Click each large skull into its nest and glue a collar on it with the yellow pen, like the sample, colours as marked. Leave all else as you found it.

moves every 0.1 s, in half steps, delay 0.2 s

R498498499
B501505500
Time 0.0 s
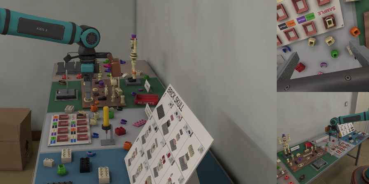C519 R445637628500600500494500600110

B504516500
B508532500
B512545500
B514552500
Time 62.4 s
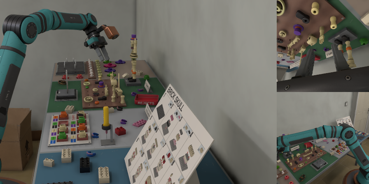C519 R454637772544579458549518585037

R601522580490494497500
R611524547497502495500
R622530513505512491500
R632536480512520487500
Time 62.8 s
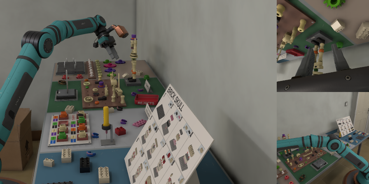C519 R469641791547575454544525586037

R633542458519528485500
R625548443524532482500
R604548442524534482500
R576542451521530486500
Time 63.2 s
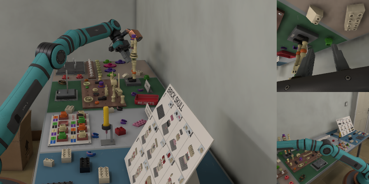C519 R492648788546576454556515581037

R548530467516522490500
R523514480
R507502492503504497500
hold
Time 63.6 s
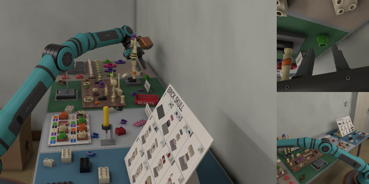C519 R505655781544578455570501572037

hold
R505508489
R512518483501502498500
R517526478
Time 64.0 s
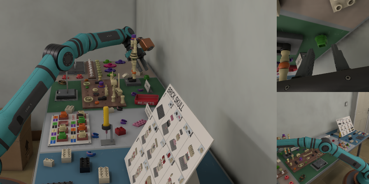C519 R505656781545578455570500571037

R517526480
R514526481
R512522483
R508514488
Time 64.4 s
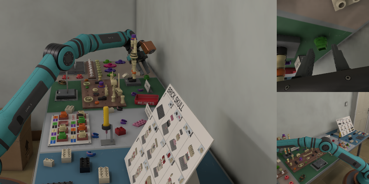C519 R508661777545577455571500570037

hold
hold
hold
R499496497500500500463
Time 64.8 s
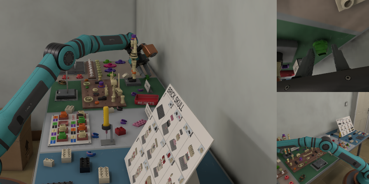C519 R510663776545577455571500570037

hold
hold
hold
R499494497
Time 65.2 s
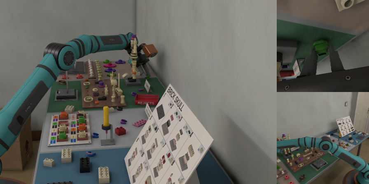C519 R510663776545577455571500570024

R498476499
R496456501
R486434512496494499500
R473418527490488497500
R452402548483480495500
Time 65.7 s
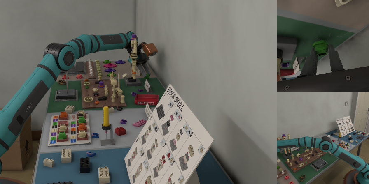C519 R510659776545577455571500570024

R433392559477476493500
R416392553475476492500
R405400537476478495500
R398416506481486500500
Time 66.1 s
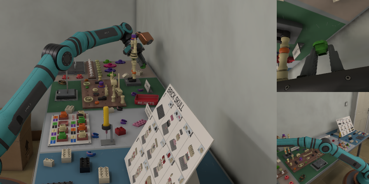C519 R501643784552571453562506578024

R395430475486494504500
R391448439492502506500
R390464409498508508500
R394476383501512509500
